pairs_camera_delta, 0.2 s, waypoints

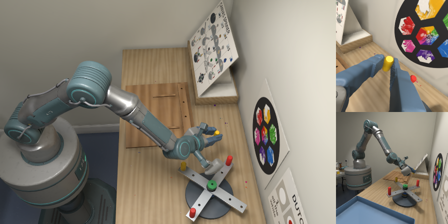R 201 99 1263, 69 -11 72, 56 71 -43, 20. Base. Camera 1260, 0 -60 -80

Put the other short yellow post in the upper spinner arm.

position x=+22 y=+39 z=-43 rotation rx=-0.6 ry=+2.0 rz=+1.9 grip=-20 | base forward=+0 left=+0 turn_left=+0.0
